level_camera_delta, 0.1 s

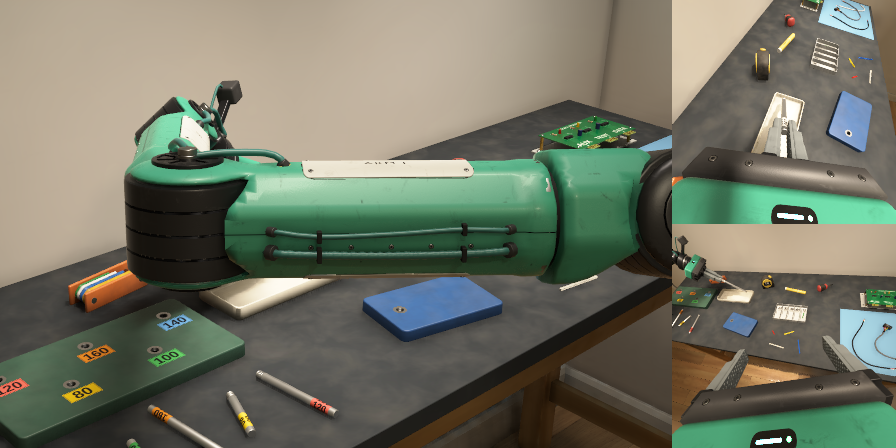R 507 375 1347, -67 65 36, 46 -2 89, 110. L -71 572 1314, 46 65 61, 80 0 -60, 9. Camera 698, 1 41 91, 100 -3 0

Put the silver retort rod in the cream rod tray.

R500500500500500500500 L502517498500500500498
